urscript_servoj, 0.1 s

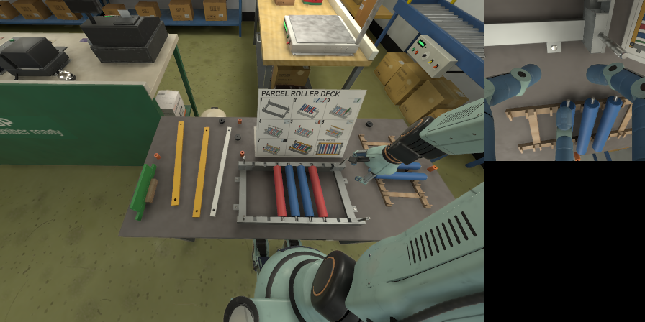R joints 36 7 129 14 26 -17, 316 -229 109, 17 -9 -98, 85 -49 19, 51, tips 0 -34 147, 29 16 146, -30 17 147. Torso joints 264. Base. Head 1 60. Camera 40 211 645, 50 1 -87, 2 -100 0
servoj([0.6243, 0.1296, 2.2540, 0.2433, 0.4565, -0.2932])
rq_move(163)
set_thumb([0.000, -0.034, 0.147])
set_index([0.029, 0.016, 0.146])
set_middle([-0.030, 0.017, 0.147])
set_torso([0.264])
set_base([0.000, 0.000, 0.0000])
set_head([0.0175, 1.0497])

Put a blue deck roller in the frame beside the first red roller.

servoj([0.7323, 0.2127, 2.1336, 0.3162, 0.5159, -0.5717])
set_thumb([0.000, -0.033, 0.147])
set_index([0.028, 0.017, 0.147])
set_middle([-0.029, 0.017, 0.146])
set_head([0.0148, 1.0489])
